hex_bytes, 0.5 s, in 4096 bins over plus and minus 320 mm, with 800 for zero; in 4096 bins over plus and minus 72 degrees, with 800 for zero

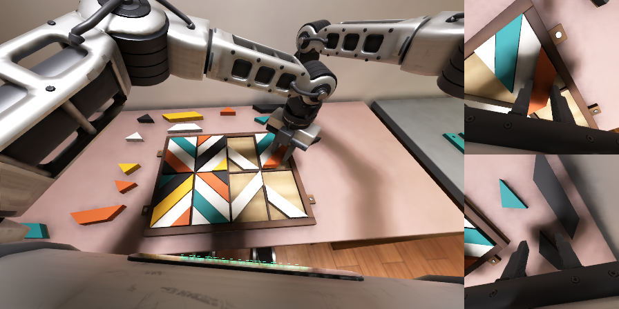R 199 353 451, 0 100 0, 35 0 94, 45. L 141 367 263, -4 100 -5, 76 0 -65, 30. Base. Head 4 55. Camera 414, 0 82 57, 100 0 0

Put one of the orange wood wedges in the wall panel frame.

80080080080080080098480A8008247FD828800D22800800800800800
